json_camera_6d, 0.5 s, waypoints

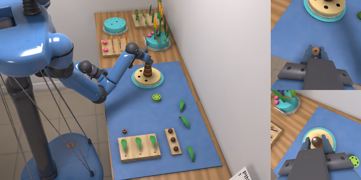R 79 -182 1991, 43 21 88, 76 43 -48, 41. L -150 -46 2026, 63 40 67, 34 64 -69, 28. Base. Camera 2193, 0 -73 -68
{"right": {"position": [0.079, -0.182, 1.991], "rotation": [0.481, -0.876, -0.027, 0.762, 0.433, -0.481], "gripper": 0.041}, "left": {"position": [-0.150, -0.046, 2.026], "rotation": [0.702, -0.662, -0.263, 0.341, 0.637, -0.692], "gripper": 0.028}, "base": [0.000, 0.000, 0.000]}

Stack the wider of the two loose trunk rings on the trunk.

{"right": {"position": [0.071, -0.180, 1.973], "rotation": [0.501, -0.865, -0.035, 0.745, 0.452, -0.491], "gripper": 0.041}, "left": {"position": [-0.147, -0.057, 2.017], "rotation": [0.701, -0.662, -0.264, 0.341, 0.637, -0.692], "gripper": 0.024}, "base": [0.000, 0.000, 0.000]}
